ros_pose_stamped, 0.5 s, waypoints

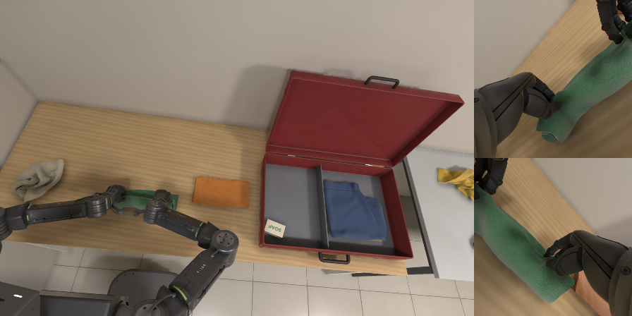R 487 -95 851, -2 0 -100, 100 9 -2, 0, tips 13 38 102, 23 46 105, 3 48 106, -11 42 103, -23 42 92. L 487 72 850, -2 0 -100, -99 10 2, 2, tips 17 -36 102, 14 -53 106, 3 -48 104, -11 -45 102, -23 -46 92. Base. Camera 180 -328 1965, 45 -7 -89, 7 -99 12
right_pose: {position: {x: 0.4873, y: -0.0955, z: 0.8515}, orientation: {x: -0.676, y: -0.737, z: 0.009, w: 0.007}}
right_gripper: {position: 0.0000}
right_thumb: {thumb_x: 0.0128, thumb_y: 0.0375, thumb_z: 0.1024}
right_index: {index_x: 0.0233, index_y: 0.0464, index_z: 0.1053}
right_middle: {middle_x: 0.0030, middle_y: 0.0481, middle_z: 0.1057}
right_ring: {ring_x: -0.0111, ring_y: 0.0415, ring_z: 0.1028}
right_little: {little_x: -0.0230, little_y: 0.0423, little_z: 0.0917}
left_pose: {position: {x: 0.4872, y: 0.0716, z: 0.8505}, orientation: {x: 0.671, y: -0.741, z: -0.007, w: 0.006}}
left_gripper: {position: 0.0020}
left_thumb: {thumb_x: 0.0165, thumb_y: -0.0356, thumb_z: 0.1022}
left_index: {index_x: 0.0140, index_y: -0.0525, index_z: 0.1058}
left_middle: {middle_x: 0.0026, middle_y: -0.0479, middle_z: 0.1039}
left_ring: {ring_x: -0.0110, ring_y: -0.0446, ring_z: 0.1023}
left_little: {little_x: -0.0232, little_y: -0.0460, little_z: 0.0918}
base: {forward: 0.0000, left: 0.0000, turn_left: 0.000}

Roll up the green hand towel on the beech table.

right_pose: {position: {x: 0.4408, y: -0.0956, z: 0.8517}, orientation: {x: -0.673, y: -0.734, z: -0.067, w: -0.065}}
right_thumb: {thumb_x: 0.0171, thumb_y: 0.0622, thumb_z: 0.0883}
right_index: {index_x: 0.0164, index_y: 0.0309, index_z: 0.0983}
right_middle: {middle_x: 0.0037, middle_y: 0.0380, middle_z: 0.1012}
right_ring: {ring_x: -0.0110, ring_y: 0.0408, ring_z: 0.1026}
right_little: {little_x: -0.0231, little_y: 0.0422, little_z: 0.0917}
left_pose: {position: {x: 0.4413, y: 0.0702, z: 0.8506}, orientation: {x: 0.667, y: -0.739, z: 0.068, w: -0.063}}
left_gripper: {position: 0.0000}
left_thumb: {thumb_x: 0.0174, thumb_y: -0.0598, thumb_z: 0.0883}
left_index: {index_x: 0.0169, index_y: -0.0326, index_z: 0.0976}
left_middle: {middle_x: 0.0035, middle_y: -0.0413, middle_z: 0.1008}
left_ring: {ring_x: -0.0110, ring_y: -0.0442, ring_z: 0.1022}
left_little: {little_x: -0.0232, little_y: -0.0452, little_z: 0.0918}
base: {forward: -0.0001, left: 0.0000, turn_left: 0.000}
